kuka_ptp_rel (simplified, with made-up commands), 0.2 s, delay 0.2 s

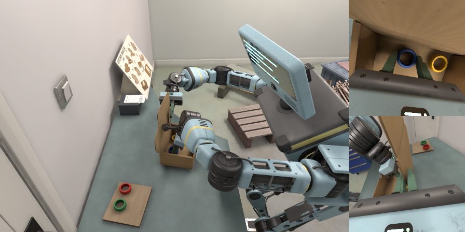R joints 108 52 -67 86 -39 59 -65, 598 -167 147, 10 94 -31, 99 -11 -2, 6. L joints 131 5 -98 84 -102 76 -109, 579 -57 27, 35 -7 -93, -18 -98 0, 46. Torso joints 305. Base. Camera 553 731 864, 2 -78 -63, -100 0 -2

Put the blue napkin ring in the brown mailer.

R: GRIP(4.2)
L: GRIP(56.2)
